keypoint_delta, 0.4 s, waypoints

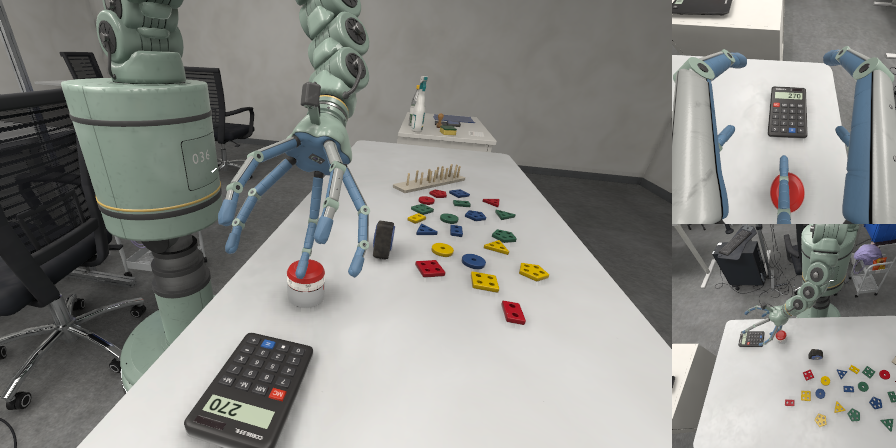R -49 209 341, -19 62 -76, -49 61 62, 159, tips 0 -84 192, 83 -27 192, 51 71 192, -51 70 192, -79 -26 192. Camera 365, 2 45 89, 100 -4 0

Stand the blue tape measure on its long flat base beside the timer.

R538499564438544519576523545t500510500i491503500m495493500r505493500l507501499
